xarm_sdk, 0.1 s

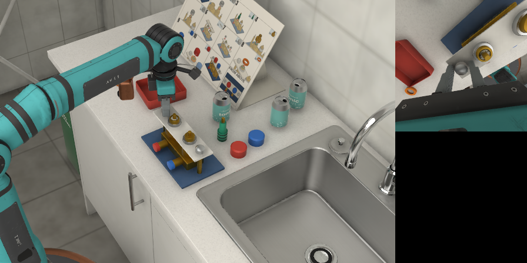R 469 286 109, 0 -1 -100, -3 -100 1, 33. Camera 318 -1035 1335, 13 70 -71, 99 -17 2
arm.set_servo_cartesian([468.6, 285.7, 108.7, 179.6, 0.0, -2.0])
arm.set_gripper_position(253)

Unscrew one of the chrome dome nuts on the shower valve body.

arm.set_servo_cartesian([468.5, 285.4, 108.5, 180.0, 0.2, -36.0])
